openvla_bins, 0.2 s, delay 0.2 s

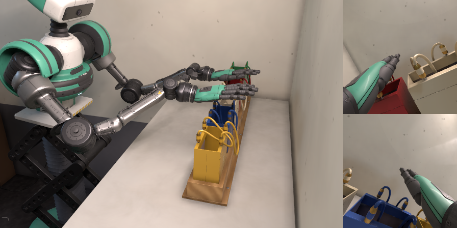R 207 -14 1077, 70 68 22, 67 -52 -53, 29, tips 55 104 74, 27 144 96, 4 153 102, -18 145 97, -40 123 85. L 286 -95 1352, 63 78 1, -71 57 42, 30, tips 55 -104 74, 27 -143 97, 4 -154 102, -17 -145 97, -40 -123 85. Base. Camera 641, -1 -91 -42

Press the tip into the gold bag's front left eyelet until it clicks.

128 128 128 128 128 128 78 128 128 128 128 128 128 128 128 128 128 128 128 128 128 128 130 136 131 128 128 128 79 128 128 128 128 128 128 128 128 128 128 128 128 128 128 128 128 128 128
